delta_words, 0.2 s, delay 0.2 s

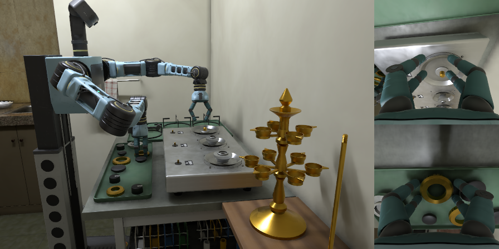R -210 423 1160, 0 100 0, 12 0 -99, 63, tips 18 -40 131, 19 40 131, -19 40 131, -19 -40 131. L 60 309 1322, 0 98 -20, 100 0 1, 40, tips 19 28 131, 19 -28 131, -19 -28 131, -19 28 131. Base. Camera 1302, 0 25 97, 100 2 0

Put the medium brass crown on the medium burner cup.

R down 2 ccw 1 close 24t500511499i500483499m500487499r500515499 L right 0 open 1t500500500i500500500m500499500r500500500 B500500500
